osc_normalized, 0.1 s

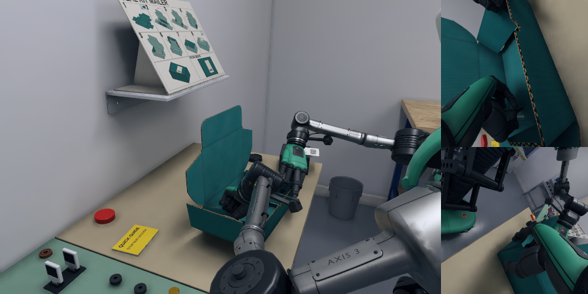R 470 -124 52, 14 26 -96, -65 76 11, 75, tips 18 28 125, 21 89 128, 4 147 109, -13 67 124, -28 70 109. L 514 112 24, 32 38 -87, -60 79 13, 0, tips 11 -35 108, 20 -48 107, 6 -46 63, -10 -43 55, -22 -42 51. Base. Camera 66 636 521, 63 -69 -37, -74 -68 1

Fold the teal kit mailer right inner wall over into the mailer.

[-0.001, 0.002, -0.011, -0.039, 0.031, -0.006, -0.57, 0.000, 0.000, 0.000, 0.000, 0.000, 0.000, 0.000, 0.000, 0.000, 0.000, 0.000, 0.000, 0.000, 0.000, 0.000, 0.000, 0.000, 0.000, 0.000, 0.000, 0.000, 0.99, 0.000, 0.000, 0.000, 0.000, 0.000, 0.000, 0.000, 0.000, 0.000, 0.000, 0.000, 0.000, 0.000, 0.000, 0.000, 0.000, 0.000, 0.000]
